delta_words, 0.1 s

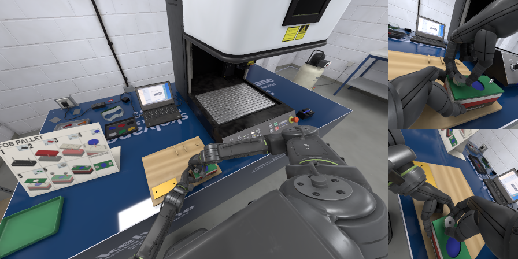R 12 637 304, 14 99 -9, -83 17 53, 17, tips 12 24 104, 20 55 105, 5 52 104, -8 34 51, -17 33 46. L 13 682 301, 75 55 36, 44 0 -90, 51, tips 12 -9 104, 19 -73 105, 4 -73 105, -9 -36 47, -19 -35 43. Base. Head -26 47. Camera 723, 0 73 68, 100 0 0

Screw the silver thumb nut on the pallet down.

R left 2 down 1 near 1 tipaway 1 cw 33 tipleft 1 close 13t503509498i499496499m500502500r500500499l500500499 L right 0 tipaway 0 close 15t501476496i499514499m501515497r500499499l500500499 B500500500
